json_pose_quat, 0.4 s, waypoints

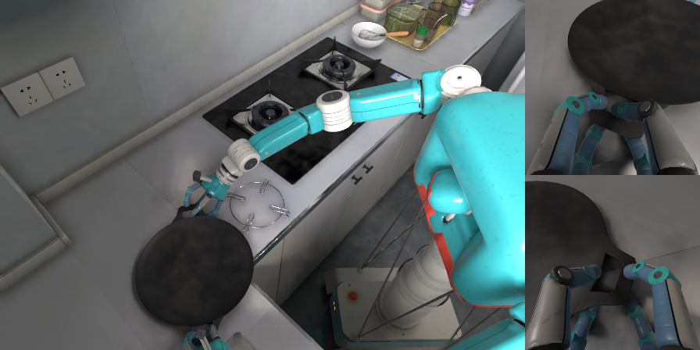R 742 -99 15, 66 38 -65, -7 -83 -55, 38, tips 0 -27 123, 26 0 123, 0 25 123, -26 0 123. L 697 244 18, 43 -67 -60, -38 -74 56, 8, tips 0 7 120, 17 0 123, 0 -14 122, -15 0 122. Camera 573 459 884, -2 -62 -79, -100 2 2
{"right": {"position": [0.742, -0.099, 0.015], "rotation": [0.258, -0.900, 0.131, -0.327], "gripper": 0.038, "thumb": [0.000, -0.027, 0.123], "index": [0.026, 0.000, 0.123], "middle": [0.000, 0.025, 0.123], "ring": [-0.026, 0.000, 0.123]}, "left": {"position": [0.697, 0.244, 0.018], "rotation": [0.344, 0.890, -0.102, 0.282], "gripper": 0.008, "thumb": [0.000, 0.007, 0.120], "index": [0.017, 0.000, 0.123], "middle": [0.000, -0.014, 0.122], "ring": [-0.015, 0.000, 0.122]}}

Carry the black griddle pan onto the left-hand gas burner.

{"right": {"position": [0.742, -0.100, 0.015], "rotation": [0.258, -0.900, 0.132, -0.327], "gripper": 0.022, "thumb": [0.000, -0.015, 0.123], "index": [0.014, 0.000, 0.123], "middle": [0.000, 0.014, 0.123], "ring": [-0.014, 0.000, 0.123]}, "left": {"position": [0.697, 0.245, 0.018], "rotation": [0.342, 0.892, -0.099, 0.277], "gripper": 0.000, "thumb": [0.001, -0.008, 0.110], "index": [-0.017, -0.001, 0.098], "middle": [0.004, 0.018, 0.096], "ring": [0.014, -0.001, 0.102]}}
